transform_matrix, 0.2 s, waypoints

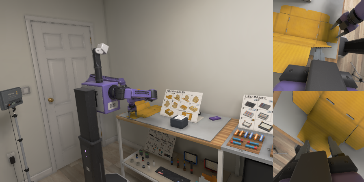R 429 -2 27, 22 22 -95, 71 -71 0, 64. L 543 151 196, 0 -51 -86, -100 1 -1, 0. Base. Camera -808 -1257 655, 71 67 -20, 68 -73 -6
right matrix: 0.671 0.707 0.223 0.429 0.672 -0.707 0.220 -0.002 0.314 0.002 -0.949 0.027; gripper: 0.064
left matrix: -0.008 -1.000 0.004 0.543 -0.859 0.005 -0.511 0.151 0.511 -0.008 -0.859 0.196; gripper: 0.000
base: 0.000 0.000 0.000

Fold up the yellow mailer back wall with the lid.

right matrix: 0.673 0.710 0.209 0.429 0.675 -0.704 0.220 -0.002 0.303 -0.007 -0.953 0.018
left matrix: -0.001 -1.000 -0.005 0.553 -0.803 0.004 -0.596 0.109 0.596 0.003 -0.803 0.201
base: 0.000 0.000 -0.001
